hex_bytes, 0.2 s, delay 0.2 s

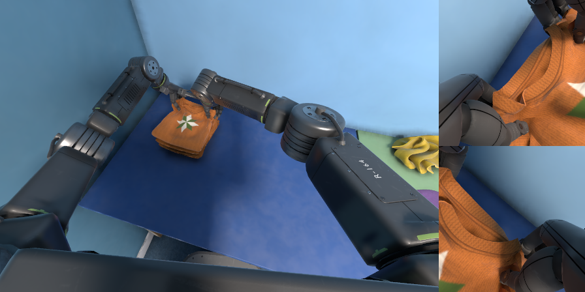R -40 498 498, -12 98 -13, 28 16 95, 0, tips 13 37 103, 18 50 107, 2 48 105, -11 43 103, -25 44 93. L -162 497 543, -5 98 -17, -66 -16 -74, 0, tips 19 -37 103, 15 -52 106, 3 -47 105, -11 -44 103, -24 -46 93. Base. Head 5 54. Camera 1360, 0 81 58, 100 0 0

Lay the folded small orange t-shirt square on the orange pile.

80B8227FD8008008003CF8027847E37F78377F78098207FC8008008007FA8107FD8007DD8058008008003C87E587A7EE8047E98018007F380C8057DF7F3800800800800800800800800
